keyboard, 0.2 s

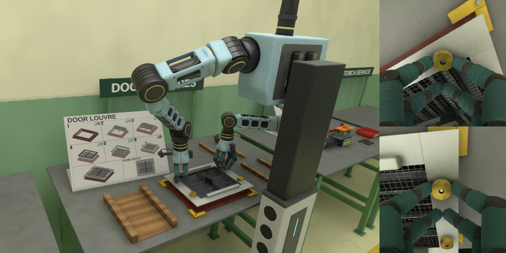R 216 627 1188, 4 100 -8, 86 0 51, 21, tips 18 -20 132, 19 17 131, -19 7 128, -19 -8 128. L 17 626 1057, 8 100 1, -7 0 100, 20, tips 19 18 131, 19 -18 131, -19 -7 128, -19 7 127. Base. Camera 685, 3 35 94, 100 -9 0

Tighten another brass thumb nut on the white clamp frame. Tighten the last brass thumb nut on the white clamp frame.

R> e1 z8 thumb 0 -5 0 index 0 5 0 middle 0 5 0 ring 0 -5 0 L> s1 e1 z8 thumb 0 5 0 index 0 -5 0 middle 0 -4 0 ring 0 4 0
